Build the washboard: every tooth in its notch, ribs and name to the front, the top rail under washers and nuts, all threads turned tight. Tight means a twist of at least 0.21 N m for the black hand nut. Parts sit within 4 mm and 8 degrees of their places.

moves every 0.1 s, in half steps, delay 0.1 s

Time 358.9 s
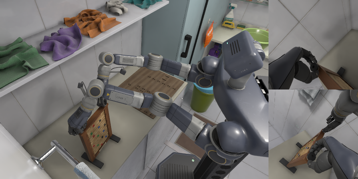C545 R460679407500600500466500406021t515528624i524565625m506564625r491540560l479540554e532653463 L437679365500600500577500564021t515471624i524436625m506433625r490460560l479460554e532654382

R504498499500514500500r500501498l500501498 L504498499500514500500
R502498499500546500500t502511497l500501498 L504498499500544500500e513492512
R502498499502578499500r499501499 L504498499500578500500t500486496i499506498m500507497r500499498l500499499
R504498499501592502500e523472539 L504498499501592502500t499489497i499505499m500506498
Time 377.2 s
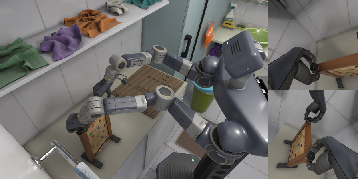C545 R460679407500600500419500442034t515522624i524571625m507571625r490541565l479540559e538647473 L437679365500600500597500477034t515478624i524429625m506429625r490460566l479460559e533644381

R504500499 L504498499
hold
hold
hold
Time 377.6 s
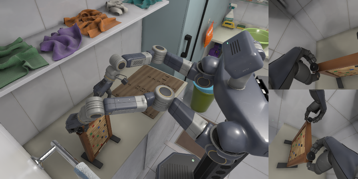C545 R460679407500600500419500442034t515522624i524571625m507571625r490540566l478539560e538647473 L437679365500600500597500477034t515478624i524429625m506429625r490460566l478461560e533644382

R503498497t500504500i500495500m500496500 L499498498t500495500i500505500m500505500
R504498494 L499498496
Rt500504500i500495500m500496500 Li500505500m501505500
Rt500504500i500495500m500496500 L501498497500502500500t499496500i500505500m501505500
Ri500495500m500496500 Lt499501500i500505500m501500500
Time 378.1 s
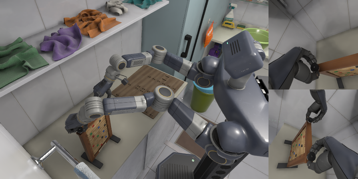C545 R461679407500600500419500442026t515526624i524567625m507567625r490540566l478539560e538647473 L437679365500600500597500477025t516474624i524433625m506433625r490460566l478461560e533644381

Rt500499500i500499500m499500500 L504498499500502500500t499499500i500501500m500501500
Rt501510497i499495498m499496498r500500499l501500499 L504498499500506500500t500488497i499504499m499506498r500500499l501500499
R504500499t502521493i498490496m499491496r500500497l501500497 L504498499500512500500t502478493i498509497m499511496r500500497l501500497
Rt503528490i498486495m500488495 L504498499500534500500
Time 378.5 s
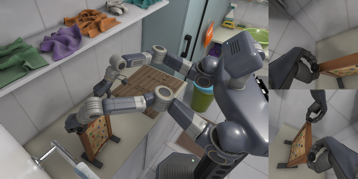C545 R461679406500600500419500442024t515527624i524565626m506566625r490540566l478539559e538647473 L437679365500600500597500474024t515473625i524435626m507434626r490460566l478461560e532643380

Rr500500497 L502498499500558500500t502479494i498511497m500511496r500500497l501500497
Ri498486496m500488495r500500497l501501497 L503498501501570502500i498512496r500500497l501499497
L504498501503568501500t498477493i499514496m500510496e460484436
Ri498487496r500500497 L507498502502544499500t495475491i499516495m500510496r500500497l500500498
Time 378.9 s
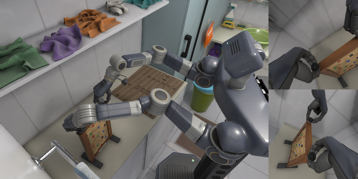C545 R461679406500600500419500442021t515529624i524564625m506565624r490540563l479539557e538647473 L436679364500600499585499447021t520471624i523434626m506437625r490460563l479461556e527641373

Rm499489496r500501497l500500498 Lt492474490i498518494m500511495r500500497l500500498
Lt491475490l500500498
Rr500501497l500500498 Lt490476490r500499497l500499498
L504498501500500500500t489476490
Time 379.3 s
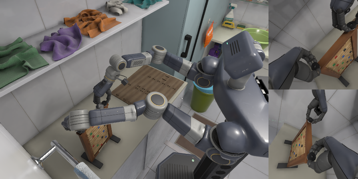C545 R461679406500600500419500442020t515528624i524564625m506564624r490541559l479540553e538647473 L436679364500600500568500427018t523469624i524434626m505438625r490460559l479460553e523639367

hold
R502498499t502526491r500501499l500501499
Lt488476490r499499499l500499499
L504498499500500500500
Rr499501499l500501499
Lt488476490r500498499
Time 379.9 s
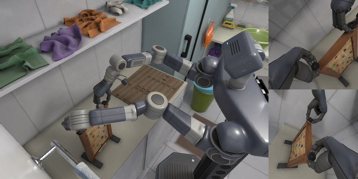C545 R461679406500600500419500442020t515528624i524564625m506564625r490542557l478541551e538647473 L436679364500600500569500428018t521469624i524434626m505438625r490458556l478459551e523639368

hold
Rt501525491i498488496r500501500 Lt491476491i498516495
Rt500512496i499494498m500495498 Lt494489497i499508498m501505498r500501500
Rt500499500i500501500m500501500r500499500 Lt501500500i499500500m500499500
Rt500498500i500502500m500502500r500499500 Lt501501500i499498500m500498500
Rt500498500i500503500m500503500 Lt500502500i500497500m500497500
Rt500497500i500504500m500504500 Lt499503500i500497500m500496500
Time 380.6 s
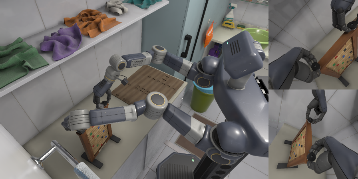C545 R460679406500600500419500442025t515526624i524565625m506566625r490542556l478542550e538647473 L436679364500600500569500428023t521471624i524431626m504436625r490458556l478458551e523639368

Rt500495500i500506500m500505500r500499502l501499502 Lt498507500i500495499m500492500r500501502l500501502
Rr500499503l501498505 Lt497506500i499497499m501492500r500501506l501502505
Rt500498500r500499507l500499504 Lt496504500m502495500r500501506l500501504
Ri499501500m501501500r500499506l500499506 Lr500501503
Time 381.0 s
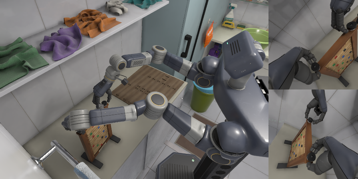C545 R460679406500600500419500442035t515521624i524571625m506571625r490541559l479540554e538647473 L436679364500600500569500427035t518477624i524427625m505428625r490459560l478460554e523639367

Lt498501500r500500502l500500502
Rr500500502l501499504 Li500501500m500501500r500500502
Rr500500502 Lt499501500r500500502
Rr500500502 Lr500500502l500500502
Lt499500500r500500502
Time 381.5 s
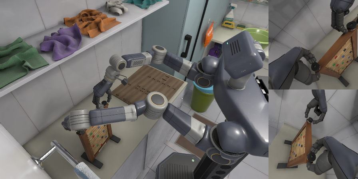C545 R460679406500600500419500442035t515521624i523572625m507572625r490540565l479539559e538647473 L436679364500600500569500427036t516479624i523428625m506428625r490460563l478460557e523639367

Lr500500502
Ll501500501
Lr500500501
hold
Ll500501501
hold
L502500499500502500500e490514491
Le488526491
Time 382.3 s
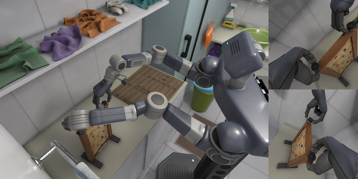C545 R461679406500600500419500442035t515521624i523572625m507572625r490540566l479539560e538647473 L436679364500600500569500427036t515479624i523428625m506428625r490460566l478461559e523639367

R504492499t500494500i500507500m500507500 L504492501t500506500i500493500m500493500
R504468499t500493500 L505468502t500507500
R512448498i500506500 L516448503m500494500
R534448494 L535446498
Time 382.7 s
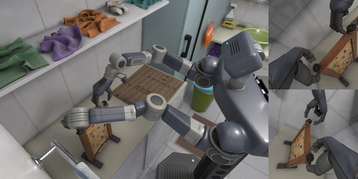C545 R461675406500600500419500442047t515516624i523578625m507578625r490540566l479539560e538645473 L437675364500600500568500427047t515484624i523422625m506422625r490460566l478461560e523641367

R557456492e517472517 L557454492
R579460490 L579458488
R586462490502500499500 L587464487
R575470490 L575470490
